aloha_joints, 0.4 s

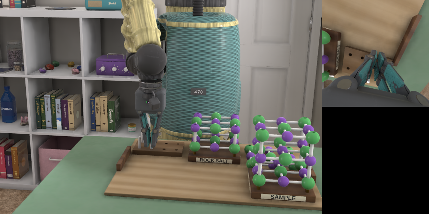R joints 152 5 10 115 -15 -39 25, 659 -166 58, 0 0 -100, -12 -99 0, 7. Torso joints 457. Camera 1872 -120 490, -96 -1 -27, -2 100 1
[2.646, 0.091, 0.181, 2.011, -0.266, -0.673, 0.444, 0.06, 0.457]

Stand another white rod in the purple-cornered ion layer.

[2.710, 0.101, 0.193, 1.990, -0.249, -0.759, 0.434, 0.00, 0.457]
